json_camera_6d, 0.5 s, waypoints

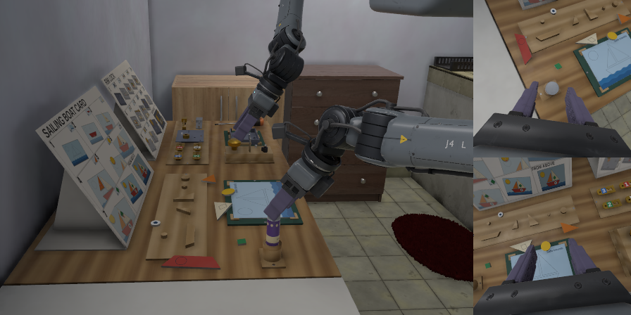R 8 -70 1135, -56 77 30, 2 -35 94, 60. L 84 94 835, -47 69 56, 53 -29 80, 52. Base. Camera 508, 2 -94 -35
{"right": {"position": [0.008, -0.070, 1.135], "rotation": [-0.829, -0.528, -0.184, 0.015, -0.351, 0.936], "gripper": 0.060}, "left": {"position": [0.084, 0.094, 0.835], "rotation": [-0.711, -0.666, 0.226, 0.528, -0.293, 0.797], "gripper": 0.052}, "base": [0.000, 0.000, 0.000]}

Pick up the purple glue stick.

{"right": {"position": [0.008, -0.070, 1.135], "rotation": [-0.829, -0.528, -0.185, 0.015, -0.351, 0.936], "gripper": 0.060}, "left": {"position": [0.065, 0.149, 0.868], "rotation": [-0.712, -0.666, 0.225, 0.527, -0.294, 0.798], "gripper": 0.052}, "base": [0.000, 0.000, 0.000]}
